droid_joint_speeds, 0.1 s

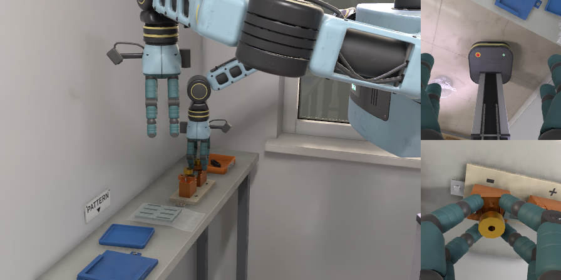R joints 43 83 -70 81 88 -62 -81, 391 -545 74, 0 0 -100, 20 98 0, 14, tips 19 -15 130, 19 15 130, -19 15 130, -19 -15 130. L joints 103 13 -88 78 -79 97 -24, 485 1 359, 0 0 -100, 0 -100 0, 112, tips 19 66 131, 19 -66 131, -19 -66 131, -19 66 131. Torso joints 787. Base. Camera 478 938 618, -8 -95 -30, -100 8 1

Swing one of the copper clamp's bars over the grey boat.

[-0.02, 0.02, 0.05, 0.02, 0.00, -0.02, -1.21, 1.00, 0.000, 0.000, 0.000, 0.000, 0.000, 0.000, 0.000, 0.000, 0.000, 0.000, 0.000, 0.000, 0.00, 0.01, 0.00, 0.02, 0.00, 0.00, 0.00, 0.00, 0.000, 0.000, 0.000, 0.000, 0.000, 0.000, 0.000, 0.000, 0.000, 0.000, 0.000, 0.000, 0.001, 0.000, 0.000, 0.00]
